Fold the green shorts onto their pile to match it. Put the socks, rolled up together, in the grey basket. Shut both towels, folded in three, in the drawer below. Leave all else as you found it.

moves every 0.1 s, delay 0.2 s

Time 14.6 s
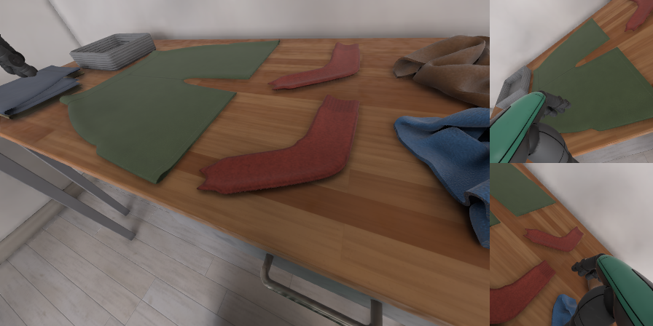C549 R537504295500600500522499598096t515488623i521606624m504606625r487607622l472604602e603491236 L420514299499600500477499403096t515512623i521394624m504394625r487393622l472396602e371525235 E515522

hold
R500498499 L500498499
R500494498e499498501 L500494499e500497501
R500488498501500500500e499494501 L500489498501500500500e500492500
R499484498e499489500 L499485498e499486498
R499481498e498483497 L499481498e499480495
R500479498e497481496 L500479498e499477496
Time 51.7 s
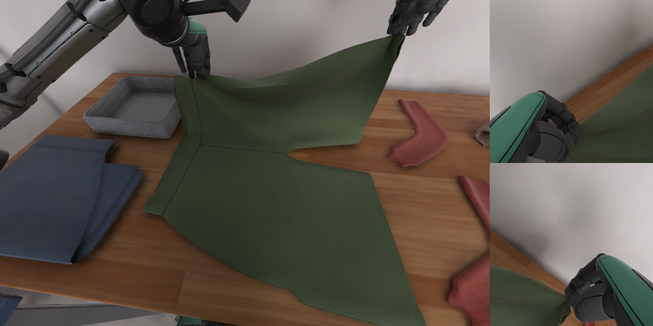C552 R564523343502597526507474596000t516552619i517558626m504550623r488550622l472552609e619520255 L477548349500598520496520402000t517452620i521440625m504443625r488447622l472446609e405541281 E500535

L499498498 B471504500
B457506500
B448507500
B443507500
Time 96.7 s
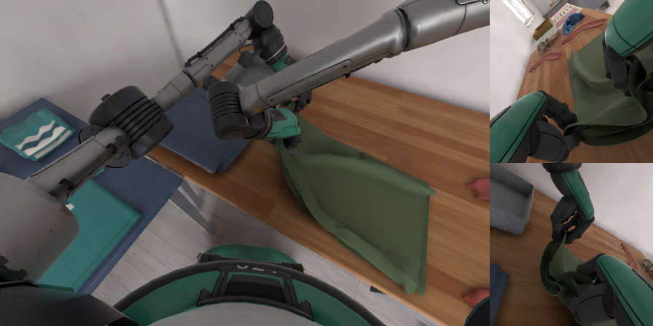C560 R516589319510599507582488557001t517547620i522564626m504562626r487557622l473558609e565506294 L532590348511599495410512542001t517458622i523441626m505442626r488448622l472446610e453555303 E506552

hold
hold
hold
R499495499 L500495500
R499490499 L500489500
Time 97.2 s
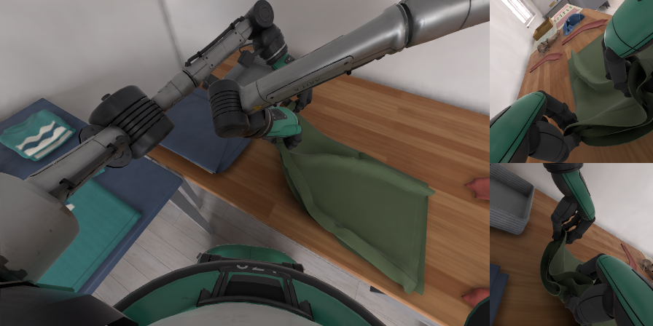C560 R517589319510599506581488557001t517547621i522564626m504562626r487556622l473557609e565505293 L532590348511599495410512542001t517458622i523441626m505442626r488448622l472446610e453555303 E506552

R499483499501499500500 L500482500499500499500
R498477498501499499500 L499477500499499499500
R498472498501499499500i498480493 L499472500499499499500
R498470498501499499500 L498469500500499499500
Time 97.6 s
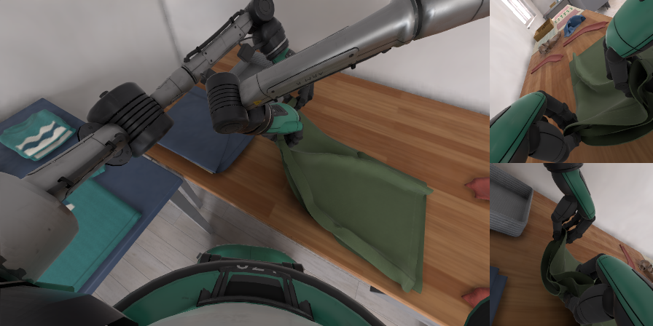C560 R516584319510599507581487557001t517547621i522564626m504562626r487556622l473557609e566501292 L532584348511599494410513542001t517458622i523441626m505442626r488448622l472446610e453553303 E506552

R497468499501499499500 L497467500500499498500
R497468499501499499500i500479492m501489495r500499500 L497468500499498498500t502473486
R497468499501498499500e500481490 L497468501e497485505
R497469499e497473485 L496469501499499499500
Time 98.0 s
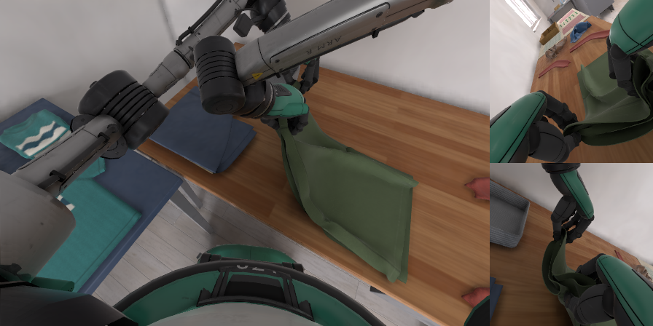C560 R516573318512599509580485558001t516547621i520564626m504562626r487556622l473557609e567497290 L531573348513599494410514540001t517458622i523441626m505442626r488448622l472446610e452550305 E506552

R497469499501498499500e497476486 L495469501499499499500
R497468500501498498500e500483489 L495468501499498498500
R497468500501497498500e501484488 L495468501500496498500
R497468501501495499500e499478482 L494469502500495498500
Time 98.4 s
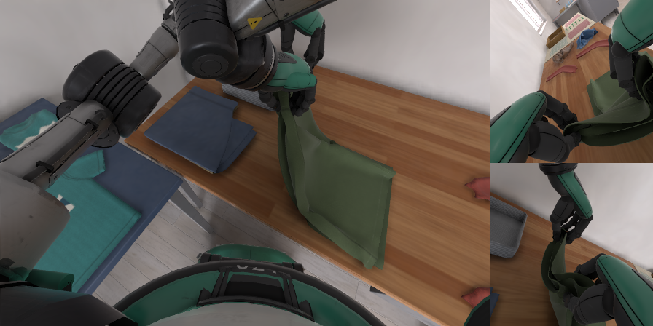C560 R514558318513599511578483560001t517547621i522564626m505562626r487556622l473557609e567486283 L530558349515599493409517538001t517457622i523441626m505442626r488448622l472446610e450542307 E506552

R496468501501494499500e500478481 L493468503499494498500
R497467501502494498500 L492467503499494498500
R496468501502494498500 L490468503500494498500
R496468501502494498500 L489469504500494498500
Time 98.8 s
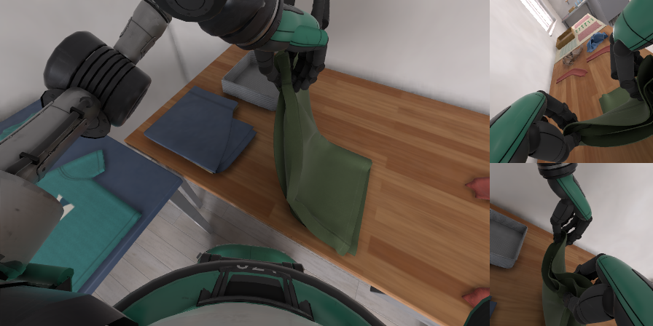C560 R513546319514598513574481565001t517547621i522564626m505562626r487556622l473557609e567479277 L527546350518598494407519531001t517457622i523441626m505441626r488448622l472446610e448538307 E506552

R496468502502494498500 L488469505499494497500
R496469502502494499500 L487469505499494497500
R495470502501494499500 L487470505499494498500
R495471502501494498500 L487471505500494498500
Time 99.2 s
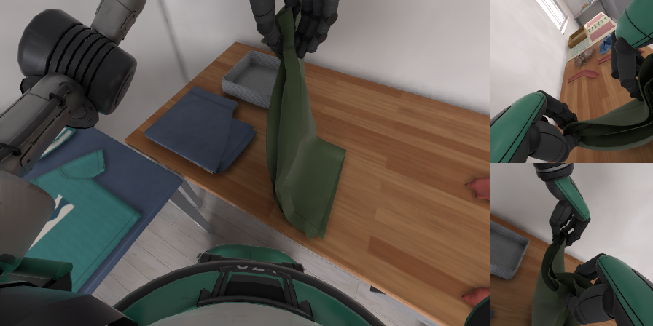C560 R512532319516597517567477570001t518547621i522564626m505562626r487555622l473557609e569475273 L523532352522597495405523523001t516457622i523441626m505441626r488448622l472446610e446533308 E506552

R494473502502494498500 L486472505500494498500
R494474502502494499500m500489495 L485474505500494498500
R494474503502492499500t501522488 L485476505500492498500
R495475504502490499500 L484476505500490498500
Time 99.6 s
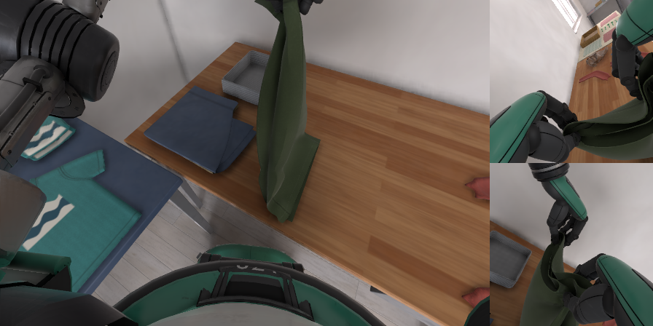C560 R510520321516597521560474576001t518547621i522564626m505562626r487555622l473557609e569472270 L517520354526597496404526514001t516457622i524441626m505441626r488448622l472446610e443528308 E506552

R495476504502489499500 L483476506500489499500
R495475505502489500500 L482475506500489499500
R494475506501488500500 L481475506501489498500e485487498
R494476508501488499500 L479476506501488498500
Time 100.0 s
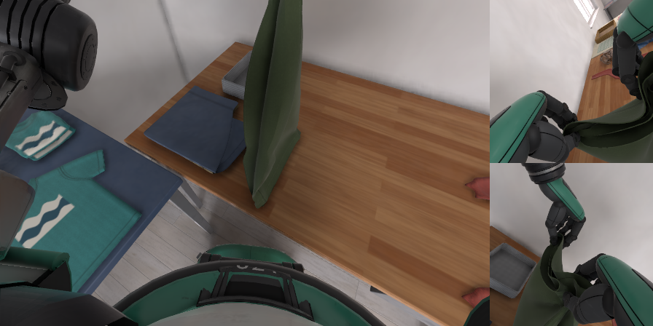C560 R507509323514596526547471583000t518547621i522564626m504561626r487555622l473557609e572471267 L510509357528596500404528499001t516457622i524441626m505441626r488448622l472446610e438522308 E506552

R494477509502488499500 L478476507500488499500
R494478509502489500500 L478478507500488499500
R494479510502489500500 L478479507501488499500
R494481511501488500500 L477481508501488499500
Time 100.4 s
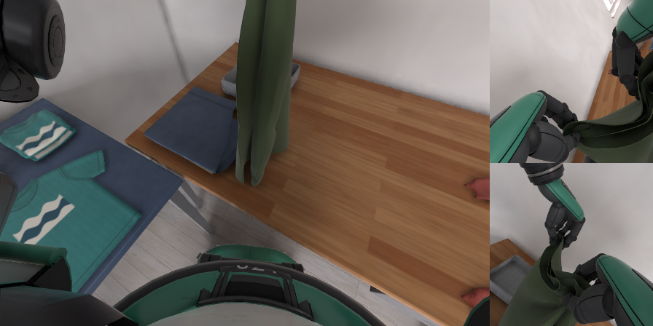C560 R504500326511595529533469589000t519547621i522564626m504561626r487555622l473557609e573471266 L502500360530595505406530485001t515457622i524441626m505441626r488448622l472446610e433519307 E506552

R493483511502488500500 L477483508501489498500
R493485512502488500500 L477486508500489498500
R492489513502488500500 L478489509500488499500
R493492513501488500500r500499500 L478491509500488499500
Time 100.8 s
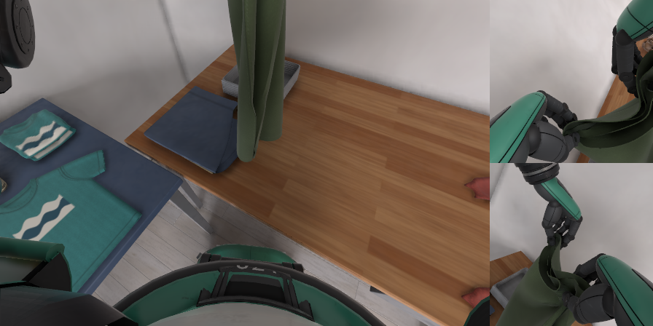C560 R501491332505594533516467593000t519547621i522564626m504561626r487555622l473557609e575472267 L491491364531594512411533467001t515457622i524441626m505441626r488448622l472446610e427515305 E506552

R493495513501489500500 L480495509501488499500
R493497513501489500500 L480497510501488500500
R492498514501488500500l500499500 L480498510500488500500
R492498516501488500500 L479498510500488500500
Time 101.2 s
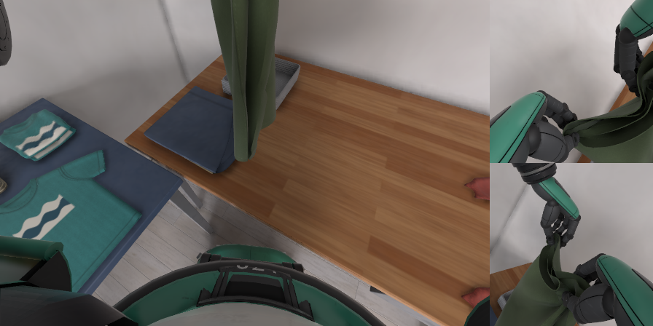C560 R497488338500594534499466594000t520547621i522564626m504560626r487555622l473557609e576475270 L482488369529594518419534452001t515457622i524441626m505441626r488448622l472446610e422514303 E506552

R491498517500488500500 L480499510500488500500
R491499517500488500500 L480498510500488500500
R491499519500488500500 L479498510500488500500
R491499520500488500500 L479498510501488501500
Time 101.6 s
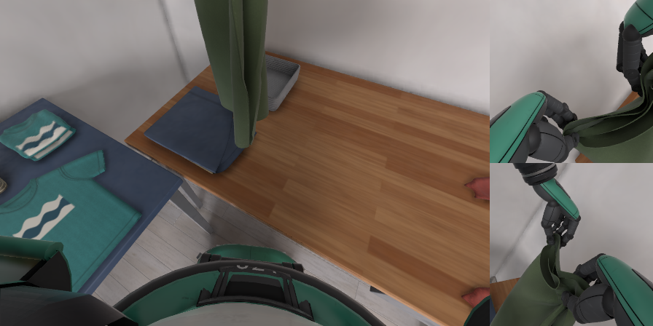C560 R494488344495594534485466593000t520547621i522564626m504559625r487555622l473556609e576478273 L474488373526594521428534440001t514457622i524441626m505441626r488448622l472446610e419514302 E506552

R490499520501488501500 L480499511501489501500
R490499521501488501500t499522488 L479499511500489500500
R491499523500488500500 L479498511500488500500
R490499523500489500500 L480498511500488500500
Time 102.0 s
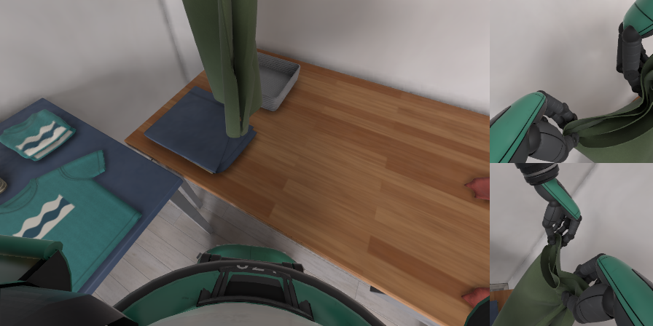C560 R489487354488594532467465588000t521547621i522564626m504559625r487555622l473556609e573483280 L464487378521594526440534427001t514457622i524442626m505440626r488448622l472446610e415514301 E506552

R490499521500490500500 L482499510500489500500
R492499518500491500500 L484499508500491500500e494496496
R494499513501493500500 L487499506501493500500
R496500509501495500500 L491499504501495500500
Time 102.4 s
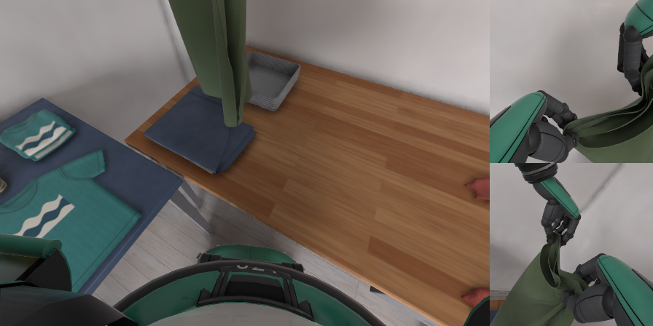C560 R485487362484594530454466582000t521547621i522564626m504558625r487555622l473556609e567487284 L457487382518594529452534419001t514457622i524442626m505440626r488448622l472446610e414513300 E506552

R498499504i498478492
L499499500500499501500
hold
Rm500493497 L500499499
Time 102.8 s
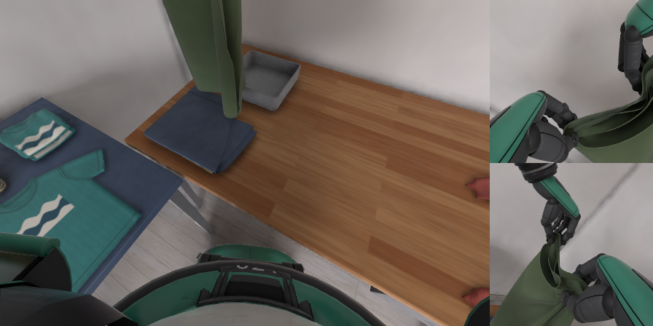C560 R482487367481594529448465578000t521548621i521564626m504558625r487555622l473556609e563489286 L453487384516594531458534416001t513457622i524442626m505440626r488448622l472446610e413512299 E506552

R501499498499500500500
hold
Rm501493497 E502495
R500500499500500500500 E512474
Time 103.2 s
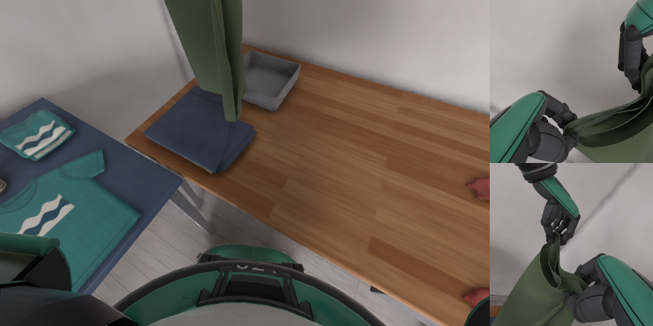C560 R482487367481594529448465578000t521548621i520565626m504557624r487555622l473556609e563489286 L453487384515594530458534416001t513457622i524442626m505440626r488448622l472446610e413512299 E506552

Rt498522488r500499500 E525443
E537417
R501499498l500499500 E540409
Ri500477492 E534424
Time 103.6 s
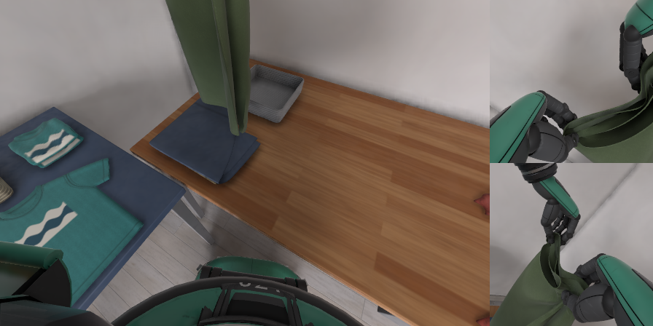C555 R488488366482594530451465580000t521548621i520565626m504553623r487554622l473556609e565490282 L459488385516594530455534417001t513457622i524442626m505440626r488448622l472446610e415513301 E508546

hold
Ri499476491
Rt498522488
Rm500497499
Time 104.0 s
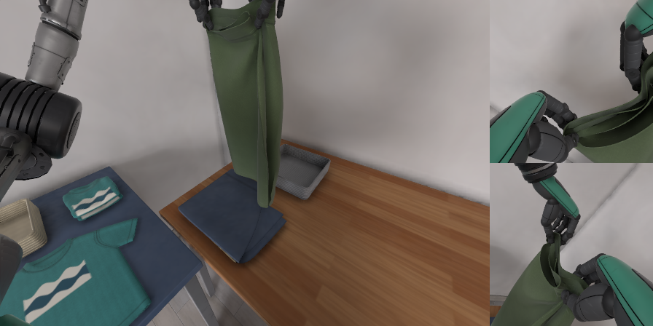C535 R507495362486594532463465586000t522549621i523565627m504552623r487554622l473556609e572497267 L482495385520594527443534425001t513457622i524442626m505440626r488448622l472446610e426520308 E517527

hold
hold
Rr500499500
Rl500499500
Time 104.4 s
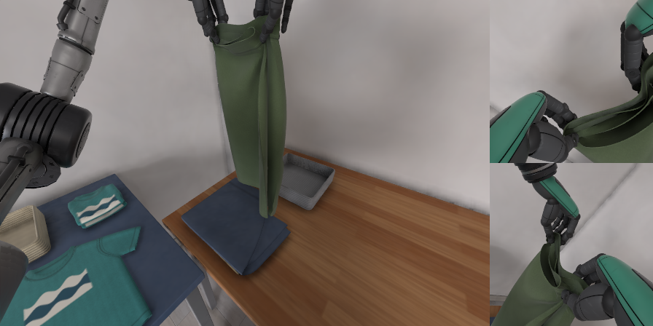C534 R509496362487594532464465587000t522549621i522565627m504551623r487554622l473555609e572498266 L484496385520594527442534426001t513457622i524442626m505440626r488448622l472446610e427520308 E517526

hold
hold
hold
hold
